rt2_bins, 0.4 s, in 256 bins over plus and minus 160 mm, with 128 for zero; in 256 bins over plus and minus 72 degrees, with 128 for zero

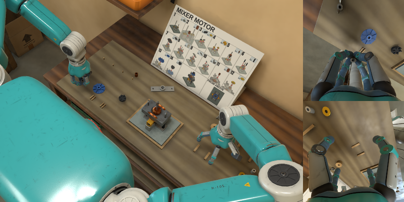R 439 -309 121, 1 0 -100, -26 96 0, 114, tips 0 -64 123, 64 0 123, 0 64 123, -63 0 123. L 330 268 100, 1 0 -100, 99 -15 1, 7, tips 0 9 123, 10 0 123, 0 -12 123, -11 0 122. Base. Camera -55 -352 1034, 45 31 -84, 64 -77 6

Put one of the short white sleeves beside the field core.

0 128 128 128 128 128 128 25 128 128 128 128 128 128 128 128 128 128 128 128 149 61 145 128 128 157 255 128 128 128 128 128 128 128 128 128 128 128 128 128 128 128
